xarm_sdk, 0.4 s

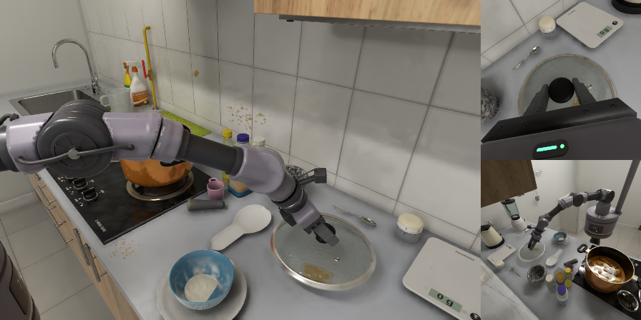R 735 -401 88, 56 -31 -77, -49 -87 0, 53. Camera 217 -634 588, 61 62 -50, 72 -70 0
arm.set_servo_cartesian([735.3, -400.9, 87.6, -179.8, -39.8, -29.8])
arm.set_gripper_position(408)

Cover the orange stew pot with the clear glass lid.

arm.set_servo_cartesian([735.3, -400.9, 99.6, -179.8, -40.0, -29.8])
arm.set_gripper_position(333)
